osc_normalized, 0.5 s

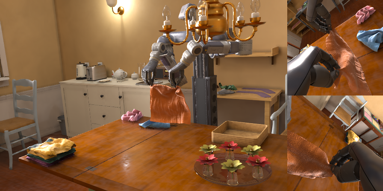R 515 -19 1085, 0 -1 -100, 100 0 0, 0, tips 16 49 120, 23 59 126, 4 56 124, -13 52 122, -28 53 109. L 515 167 1083, 0 0 -100, -21 98 0, 0, tips 15 -49 121, 22 -60 126, 5 -57 125, -13 -52 122, -28 -54 109. Base. Camera 1897 1068 1362, -75 -63 -19, -63 77 -7

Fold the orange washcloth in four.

[-0.002, 0.000, -0.004, 0.006, -0.010, 0.001, 1.00, 0.000, 0.000, 0.000, 0.000, 0.000, 0.000, 0.000, 0.000, 0.000, 0.000, 0.000, 0.000, 0.000, 0.000, 0.000, 0.000, 0.000, 0.000, 0.000, 0.000, 0.000, 1.00, 0.000, 0.000, 0.000, 0.000, 0.000, 0.000, 0.000, 0.000, 0.000, 0.000, 0.000, 0.000, 0.000, 0.000, 0.000, 0.000, 0.000, 0.000]
